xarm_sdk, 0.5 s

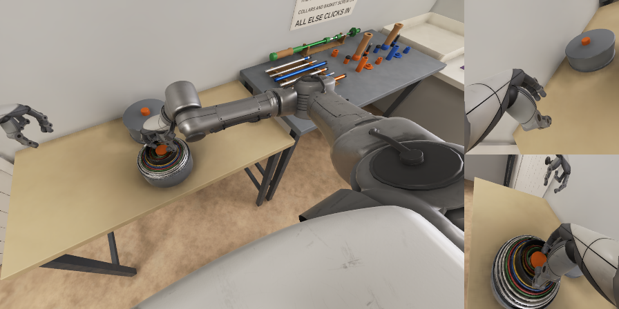R 568 -7 107, -4 5 -100, 68 73 1, 20, tips 15 25 122, 18 74 123, 7 48 71, -11 45 63. L 740 308 168, -1 0 -100, -88 47 0, 44, tips 14 -20 134, 26 -80 135, 7 -81 135, -11 -43 72. Base. Camera 120 -33 625, 50 -27 -82, -47 -88 0
right.set_servo_cartesian([567.5, -6.6, 107.0, 179.6, -3.8, 136.9])
right.set_gripper_position(162)
right.move_thumb(15.5, 25.1, 122.5)
right.move_index(17.7, 73.9, 123.0)
right.move_middle(6.7, 48.2, 70.6)
right.move_ring(-10.9, 45.2, 62.5)
left.set_servo_cartesian([739.7, 308.0, 168.0, 179.8, -0.3, -118.0])
left.set_gripper_position(360)
left.move_thumb(13.6, -20.5, 134.2)
left.move_index(25.8, -80.2, 135.4)
left.move_middle(6.8, -80.9, 135.3)
left.move_ring(-10.8, -43.3, 71.6)
base.move(0.0, 0.0, 0.0)

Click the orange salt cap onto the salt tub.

right.set_servo_cartesian([568.4, -2.3, 107.2, 179.6, -3.8, 136.9])
right.set_gripper_position(165)
right.move_thumb(15.5, 24.0, 122.5)
right.move_index(17.9, 74.9, 123.0)
right.move_middle(6.7, 48.2, 70.7)
right.move_ring(-10.9, 45.2, 62.6)
left.set_servo_cartesian([739.8, 308.0, 168.0, 179.8, -0.3, -118.0])
left.set_gripper_position(361)
left.move_thumb(13.8, -20.3, 134.2)
left.move_index(25.8, -79.8, 135.4)
left.move_middle(6.8, -81.0, 135.3)
left.move_ring(-10.8, -43.3, 72.0)
